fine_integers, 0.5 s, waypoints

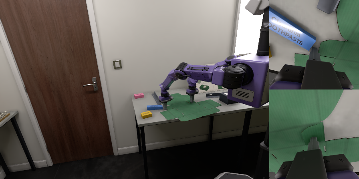R 564 -47 20, 0 0 -100, -21 -98 0, 0. L 623 228 13, 0 0 -100, -21 -98 0, 0. Base. Camera -370 1048 695, 83 -44 -35, -50 -86 -10
56376,-4652,2035,-31221,3329,10,0,62286,22810,1311,31218,-3267,41,0,0,0,0

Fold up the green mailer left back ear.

56465,-4763,1322,-31256,3313,38,0,62245,21564,1133,31242,-3268,26,6,7,0,8
